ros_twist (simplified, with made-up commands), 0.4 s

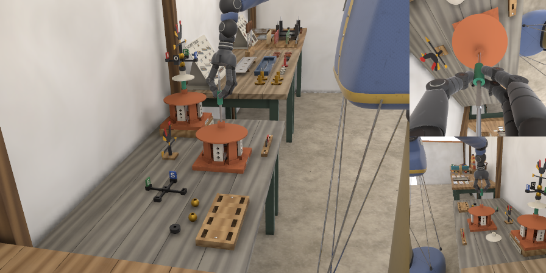R 595 -357 310, 14 29 -95, -91 42 -1, 11, tips 0 -18 176, 15 16 177, -15 15 178. Base. Camera 327 1248 784, 19 -91 -38, -98 -18 -6

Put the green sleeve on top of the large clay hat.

twist: {linear: {x: -0.002, y: 0.001, z: -0.139}, angular: {x: 0.00, y: 0.00, z: 0.00}}
gripper: {position: 0.000}
thumb: {thumb_x: 0.000, thumb_y: 0.000, thumb_z: 0.000}
index: {index_x: 0.000, index_y: 0.000, index_z: 0.000}
middle: {middle_x: 0.000, middle_y: 0.000, middle_z: 0.000}
cmd_vel: {linear: {x: 0.000, y: 0.000}, angular: {z: 0.000}}
